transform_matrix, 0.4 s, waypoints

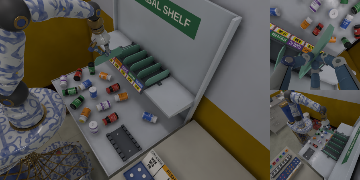R 515 61 1090, 21 3 -98, -2 100 2, 0, tips 0 -11 146, 6 4 145, -5 4 145. Base. Camera 142 -658 1728, 42 50 -76, 81 -59 5
matrix: -0.978 -0.023 0.207 0.515 -0.018 0.999 0.027 0.061 -0.207 0.023 -0.978 1.090; gripper: 0.000; thumb: 0.000 -0.011 0.146; index: 0.006 0.004 0.145; middle: -0.005 0.004 0.145
base: 0.000 0.000 0.000

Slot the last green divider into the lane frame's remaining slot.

matrix: -0.989 -0.004 0.145 0.634 -0.003 1.000 0.006 0.154 -0.145 0.006 -0.989 1.077; gripper: 0.005; thumb: 0.000 0.004 0.138; index: -0.011 -0.006 0.133; middle: 0.013 -0.007 0.132
